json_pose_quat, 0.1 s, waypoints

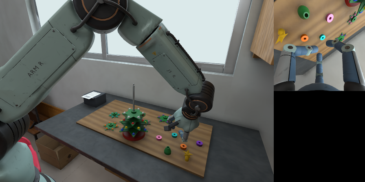R 493 -253 97, 40 32 -86, 69 51 52, 30, tips 0 -12 132, 25 14 147, -25 14 147. Base. Camera -35 -435 482, 73 58 -36, 62 -78 0
{"arm": {"position": [0.493, -0.253, 0.097], "rotation": [0.112, 0.430, 0.862, 0.243], "gripper": 0.030, "thumb": [0.000, -0.012, 0.132], "index": [0.025, 0.014, 0.147], "middle": [-0.025, 0.014, 0.147]}, "base": [0.000, 0.000, 0.000]}

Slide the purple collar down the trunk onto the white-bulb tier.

{"arm": {"position": [0.542, -0.321, 0.065], "rotation": [0.120, 0.455, 0.848, 0.243], "middle": [-0.024, 0.014, 0.147]}, "base": [0.001, 0.000, 0.001]}
